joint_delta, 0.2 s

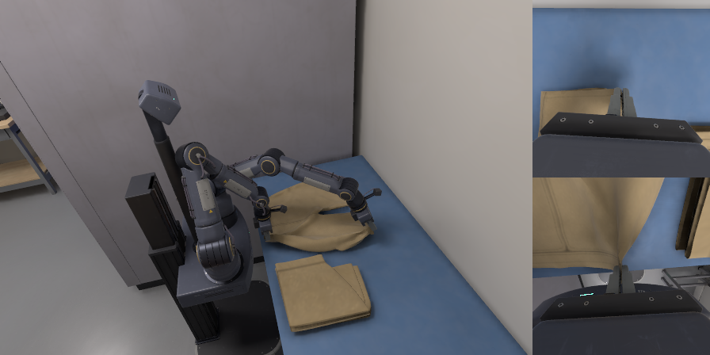R joints -91 48 -59 133 40 39 2, 256 -35 67, 0 0 -100, 0 -100 0, 3. L joints -33 76 -9 40 -18 49 28, 683 -136 94, 43 -14 -89, -18 -98 7, 3. Torso joints 484. Base. Camera 234 -966 1049, 5 81 -58, 98 -17 -14

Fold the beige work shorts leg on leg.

R488471500487452516554497 L484485472504493509553498 B500500500
